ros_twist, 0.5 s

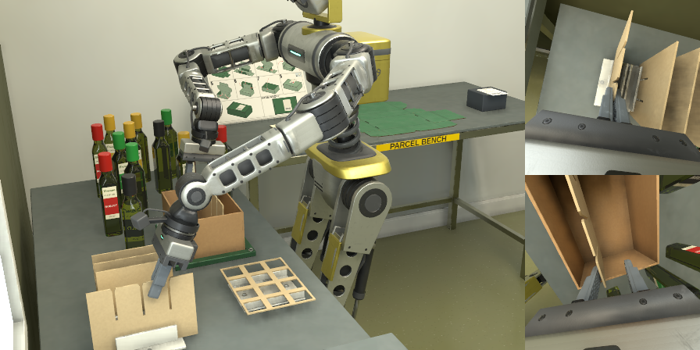R 392 -13 888, 21 0 -98, 98 3 21, 42. L 588 478 881, 44 4 -90, 3 -100 -3, 2. Base. Camera 714 1587 1522, -28 -89 -35, -95 31 -3

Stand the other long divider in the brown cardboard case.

right_twist: {linear: {x: 0.000, y: 0.000, z: 0.000}, angular: {x: 0.00, y: 0.00, z: 0.00}}
right_gripper: {position: 0.042}
left_twist: {linear: {x: 0.000, y: -0.001, z: 0.047}, angular: {x: 0.00, y: 0.00, z: 0.00}}
left_gripper: {position: 0.000}
cmd_vel: {linear: {x: 0.000, y: 0.000}, angular: {z: 0.000}}
